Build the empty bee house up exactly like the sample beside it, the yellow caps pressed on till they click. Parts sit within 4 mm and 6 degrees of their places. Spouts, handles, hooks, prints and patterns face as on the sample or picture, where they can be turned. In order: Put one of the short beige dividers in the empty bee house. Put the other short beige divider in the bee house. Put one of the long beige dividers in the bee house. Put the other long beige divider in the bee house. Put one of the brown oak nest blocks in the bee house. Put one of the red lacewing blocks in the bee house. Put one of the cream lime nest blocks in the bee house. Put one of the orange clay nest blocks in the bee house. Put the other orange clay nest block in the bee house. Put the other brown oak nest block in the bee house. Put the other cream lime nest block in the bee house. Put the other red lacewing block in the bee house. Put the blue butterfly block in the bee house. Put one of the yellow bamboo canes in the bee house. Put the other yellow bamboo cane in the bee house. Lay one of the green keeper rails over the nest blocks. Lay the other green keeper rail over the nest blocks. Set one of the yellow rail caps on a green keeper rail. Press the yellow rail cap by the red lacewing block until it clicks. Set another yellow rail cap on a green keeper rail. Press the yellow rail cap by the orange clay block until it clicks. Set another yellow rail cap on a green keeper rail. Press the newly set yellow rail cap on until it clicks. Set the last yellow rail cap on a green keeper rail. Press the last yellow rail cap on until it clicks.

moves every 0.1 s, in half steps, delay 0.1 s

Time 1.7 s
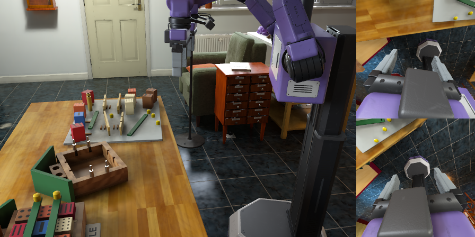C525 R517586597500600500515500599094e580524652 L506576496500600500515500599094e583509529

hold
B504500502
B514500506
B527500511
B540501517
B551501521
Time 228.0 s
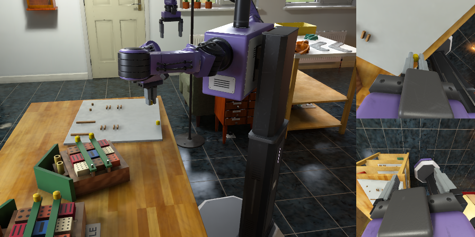C525 R495586690500600500593500536094e579527685 L475628563500600500581500559015e476567479

L462448376498504499500
L460468368
L461484364
L462494361498502501500
L466498360498502501500e623560456
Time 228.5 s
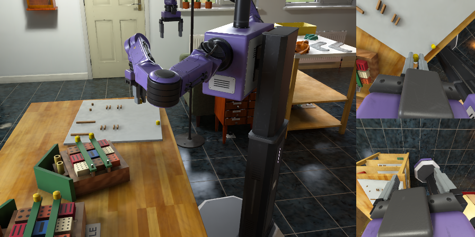C525 R495586690500600500593500536094e579527685 L466621536500600501582499557015e501582460

L467500357498504501500
L469502357
L471502356
L473502356496502499500
L477500355
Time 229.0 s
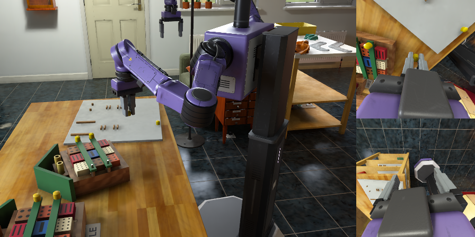C525 R495586690500600500593500536094e579527686 L460621506500600501583500555015e523591456

L479500356498504499500
L481502356e550510500
L483502355498502501500e541498499
L485502354498502501500e534488496
L488502358e527494499
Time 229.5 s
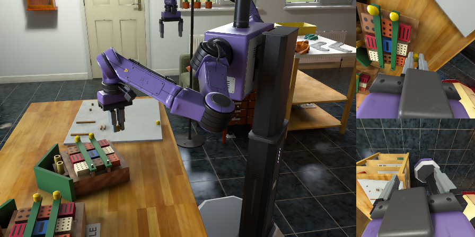C525 R495586690500600500593500536094e579527686 L456621476500600501584499554015e533593456

L492504365e514488498
L494508383e508498500
L496514406
L498518434498502501500
L499518461
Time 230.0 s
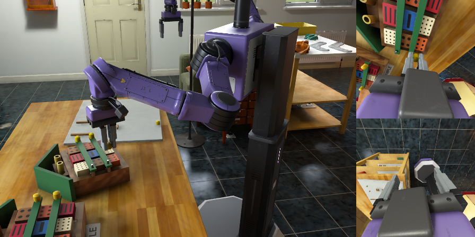C525 R495586690500600500593500536094e579527686 L455623453500600501585499553015e534593456

L501514481
hold
hold
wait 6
L498506499
L498514499
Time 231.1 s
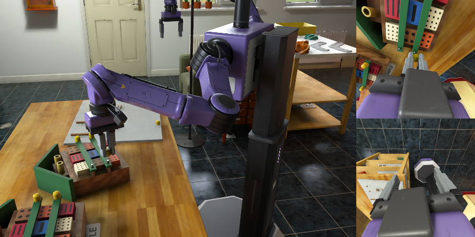C525 R495586690500600500593500536094e579527685 L455625450500600500585500552015e534595456

L498520499500498500500
L499524498
L500522500
L500520500
L500516500
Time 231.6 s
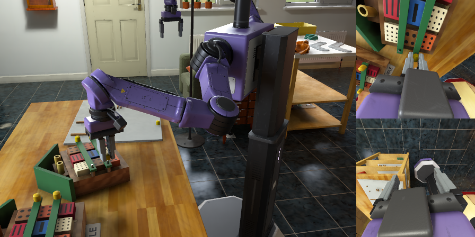C525 R495586690500600500593500536094e579527685 L454629450500600500585500553015e535597457

L500514500
L500510500
hold
hold
hold
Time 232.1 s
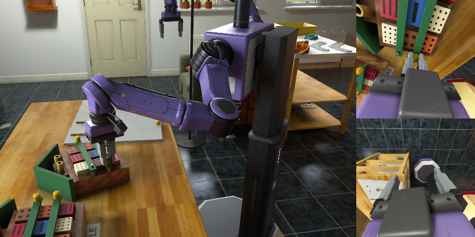C525 R495586690500600500593500536094e579527685 L454631450500600500585500553015e535598458

L500500500500500500510
L500500500500500500508
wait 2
L500498500
L500490500
L501480502
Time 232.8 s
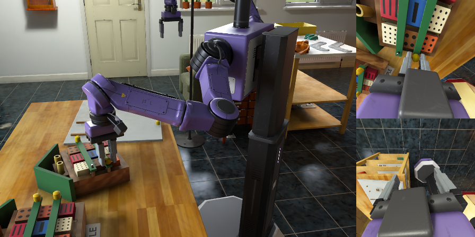C525 R495586690500600500593500536094e579527685 L454631450500600500585500553023e535598457

L501474502
L501474502
L500482500
hold
hold
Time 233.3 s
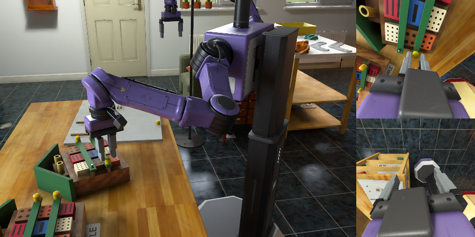C525 R495586690500600500593500536094e579527685 L454627450500600500585500553023e534595456

L500500500500500500477
hold
hold
hold
hold
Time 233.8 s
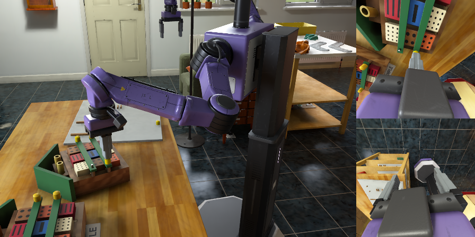C525 R495586690500600500593500536094e579527685 L454627450500600500585500553000e534595456

hold
L500504500
L500510500
L500516500e500518506
L500522500
L500528500
L500532500
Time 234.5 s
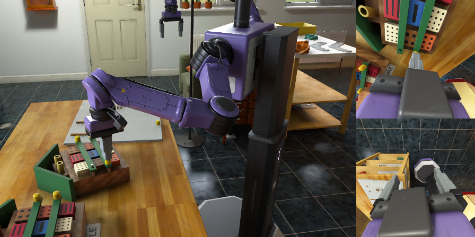C525 R495586690500600500593500536094e579527686 L454628450499600500585501553000e534597457

L500536500
hold
L501538498
hold
hold
hold
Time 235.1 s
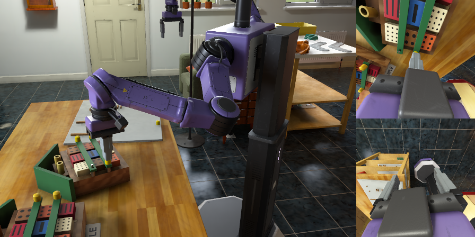C525 R496586691500600499593501536094e579527686 L454628450498600499585502553000e534598457

hold
L500526500
L501514502503500495532
L500492515
L502472535
L503454574502502499500e499464490
L507462610500504500500e495466491
